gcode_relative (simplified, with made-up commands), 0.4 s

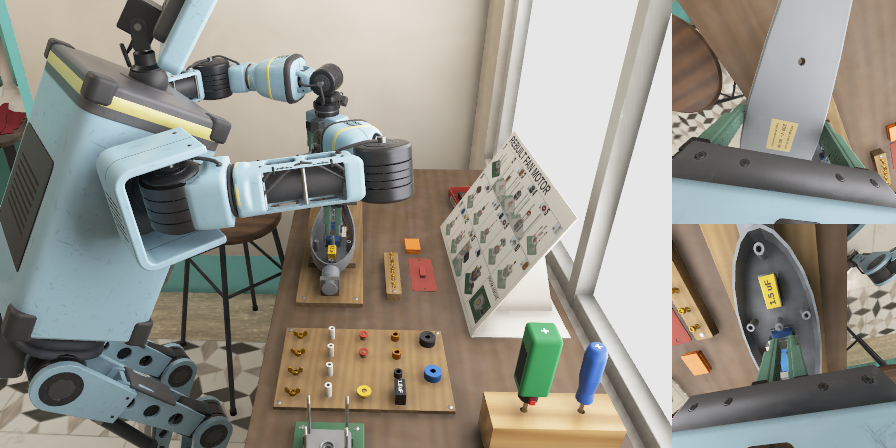R 460 -109 60, -1 -1 -100, -81 59 1, 11. L 596 122 126, 0 0 -100, 22 -98 0, 100. Base. Camera -166 -1051 716, 49 72 -49, 83 -56 0

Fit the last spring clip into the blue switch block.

T1 G91 G1 X1.7 Y-1.2 Z-3.8 A0.0 B0.0 C0.0 S0.0
T2 G91 G1 X0.0 Y0.0 Z0.0 A0.0 B0.0 C0.0 S90.0
